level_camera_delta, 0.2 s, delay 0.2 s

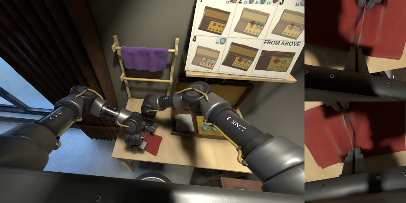R -30 737 314, -7 99 -13, -87 0 49, 3. L -75 737 228, 6 99 11, 87 0 -49, 3. Base. Head 5 52. Camera 758, 0 78 62, 100 0 0

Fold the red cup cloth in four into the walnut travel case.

R502481500500499500502 L501482500499498500502 B500500500 E500500
